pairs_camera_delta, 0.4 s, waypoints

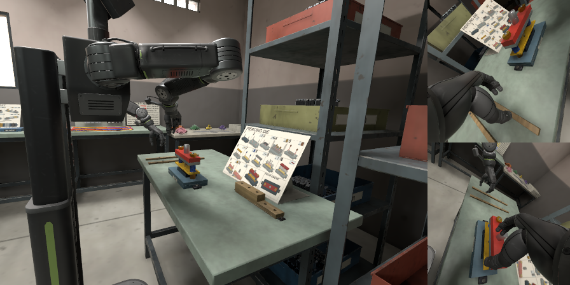R -193 -47 907, -3 99 17, 3 -17 99, 55, tips 12 5 105, 20 73 106, 5 73 105, -8 34 56, -18 33 50. L -345 9 1242, -3 98 18, -99 -5 10, 43, tips 13 -11 105, 20 -67 105, 5 -68 105, -8 -34 56, -18 -33 50. Base. Camera 372, 4 -98 -18

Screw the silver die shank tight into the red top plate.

done
